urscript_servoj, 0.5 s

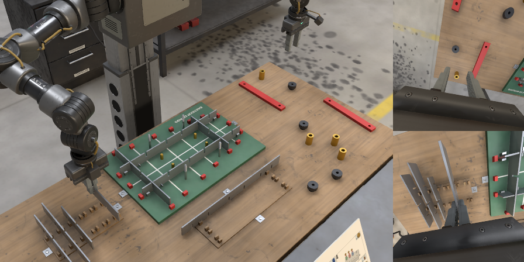R joints 97 75 -115 99 -72 -1 -64, 409 -556 128, 0 0 -100, 4 100 0, 4. L joints 113 57 -122 123 -73 4 -26, 421 379 206, 0 0 -100, -1 -100 0, 40. Torso joints 838. Base. Camera 1211 -937 1124, -52 52 -68, 71 71 1
servoj([1.6989, 1.3112, -2.0050, 1.7345, -1.2568, -0.0188, -1.1135]) # right
rq_move(246) # right
servoj([1.9684, 0.9873, -2.1250, 2.1535, -1.2715, 0.0659, -0.4623]) # left
rq_move(163) # left
set_torso([0.838])
set_base([0.000, 0.000, 0.0000])

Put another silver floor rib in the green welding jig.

servoj([1.6681, 1.0946, -1.9822, 2.0904, -1.2630, -0.1174, -0.5611]) # right
rq_move(255) # right
servoj([1.9661, 0.9882, -2.1258, 2.1525, -1.2695, 0.0634, -0.4643]) # left
set_torso([0.839])
set_base([0.000, 0.000, -0.0005])
